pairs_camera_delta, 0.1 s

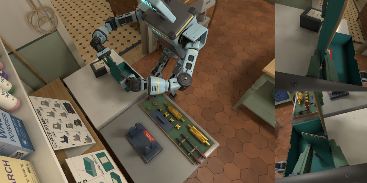R -212 -219 1261, 58 82 3, -79 56 -25, 36. L -117 -103 1175, -50 -30 81, 78 -56 27, 7. Base. Camera 1108, -9 -51 -85

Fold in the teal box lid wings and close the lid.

R: position x=+12 y=-1 z=+3 rotation rx=-4.7 ry=-4.2 rz=+3.1 grip=-1 | L: position x=+7 y=-6 z=+5 rotation rx=-4.3 ry=-4.5 rz=+2.6 grip=-7 | base forward=+0 left=+0 turn_left=+0.0
